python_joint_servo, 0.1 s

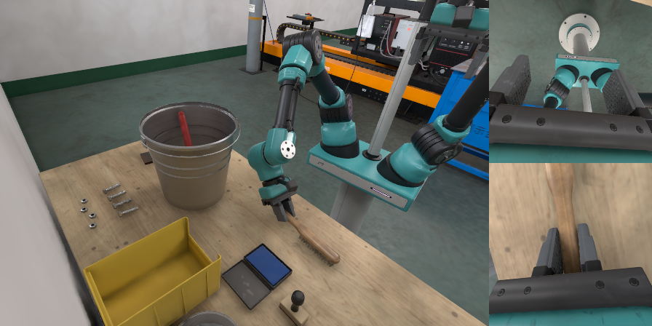R joints -13 46 89 29 37 -89, 672 -24 30, 13 63 -77, 98 -19 0, 21. L joints -33 16 72 -17 103 26, 503 168 488, 0 0 -100, -9 -100 0, 94. Camera 1200 247 632, -62 -52 -59, -67 74 5
right.servo_j([-0.234, 0.802, 1.556, 0.506, 0.637, -1.555])
right.gripper.move(0.021)
left.servo_j([-0.576, 0.271, 1.253, -0.299, 1.802, 0.449])
left.gripper.move(0.094)

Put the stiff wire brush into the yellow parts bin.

right.servo_j([-0.246, 0.790, 1.555, 0.474, 0.627, -1.512])
right.gripper.move(0.000)
